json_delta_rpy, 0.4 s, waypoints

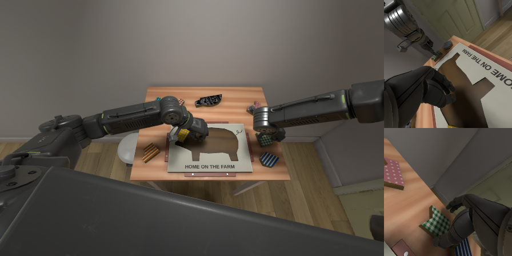R 477 -241 44, 0 0 -100, 39 -92 0, 66, tips 13 0 104, 20 78 105, 5 78 105, -8 34 55, -18 33 51. L 397 47 65, 1 2 -100, -23 97 2, 5, tips 13 -30 104, 20 -46 106, 5 -49 105, -8 -34 55, -18 -33 50. Base. Head 12 60. Camera 119 14 631, 49 10 -87, 21 -98 0

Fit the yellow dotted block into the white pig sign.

{"right": {"position": {"x": 0.0, "y": 0.1, "z": 0.0}, "thumb": {"thumb_x": 0.1, "thumb_y": -0.3, "thumb_z": 0.0}, "middle": {"middle_x": 0.0, "middle_y": -0.1, "middle_z": 0.0}, "ring": {"ring_x": 0.0, "ring_y": 0.0, "ring_z": -0.3}, "little": {"little_x": 0.1, "little_y": 0.0, "little_z": 0.3}}, "left": {"position": {"x": 15.8, "y": 56.5, "z": 2.1}, "rotation": {"roll": 3.0, "pitch": 1.5, "yaw": -21.7}, "grip": 0.75, "thumb": {"thumb_x": -0.2, "thumb_y": 28.3, "thumb_z": 0.1}, "index": {"index_x": 0.2, "index_y": -31.3, "index_z": -0.4}, "middle": {"middle_x": 0.0, "middle_y": -28.6, "middle_z": 0.1}, "little": {"little_x": 0.4, "little_y": 0.1, "little_z": 0.2}}, "base": {"forward": 0.0, "left": -0.2, "turn_left": 0.0}}
